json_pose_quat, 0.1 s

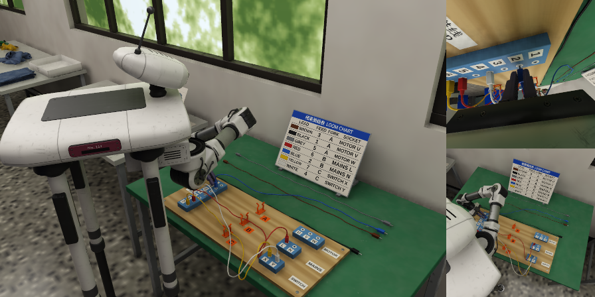R 386 339 70, 35 -61 -71, 87 49 0, 12. Base. Camera 116 -1170 1080, 18 86 -48, 97 -23 -5
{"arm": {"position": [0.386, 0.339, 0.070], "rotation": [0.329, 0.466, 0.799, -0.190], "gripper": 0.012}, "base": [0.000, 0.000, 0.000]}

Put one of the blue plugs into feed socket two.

{"arm": {"position": [0.387, 0.339, 0.059], "rotation": [0.328, 0.466, 0.800, -0.188], "gripper": 0.000}}
